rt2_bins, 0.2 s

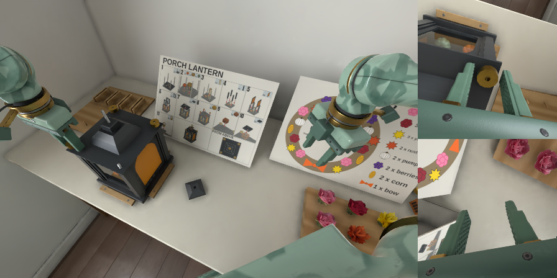R 300 -370 201, 1 0 -100, -99 12 0, 48. L 543 206 205, -1 -1 -100, 67 75 -1, 36. Base. Head -20 51. Camera 149 -27 579, 59 -22 -78, -35 -94 0

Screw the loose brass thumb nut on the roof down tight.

0 128 128 128 128 128 128 143 128 128 128 129 129 208 172 128 128 128 128 128
